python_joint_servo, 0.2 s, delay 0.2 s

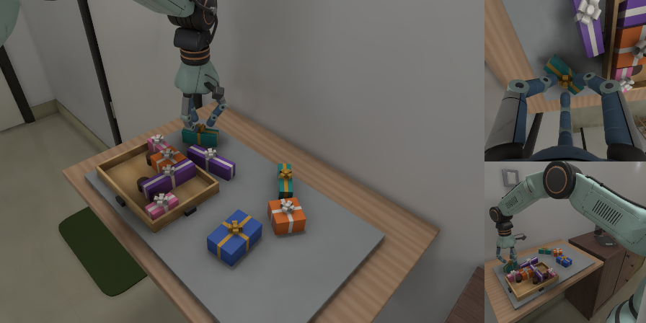R joints -29 51 64 -4 59 -117, 546 313 75, 0 0 -100, -85 53 0, 31, tips 0 -23 146, 21 12 146, -20 12 146. Torso joints 281. Base. Camera 222 -293 528, 46 61 -64, 81 -58 2
arm.servo_j([-0.509, 0.892, 1.114, -0.078, 1.024, -2.040])
arm.gripper.move(0.031)
arm.move_thumb(0.000, -0.023, 0.146)
arm.move_index(0.021, 0.012, 0.146)
arm.move_middle(-0.020, 0.012, 0.146)
torso.move(0.281)
base.move(0.000, 0.000, 0.000)

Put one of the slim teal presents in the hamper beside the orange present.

arm.servo_j([-0.508, 0.904, 1.116, -0.078, 1.009, -2.046])
arm.gripper.move(0.019)
arm.move_thumb(0.000, -0.017, 0.146)
arm.move_index(0.014, 0.009, 0.146)
arm.move_middle(-0.015, 0.009, 0.146)
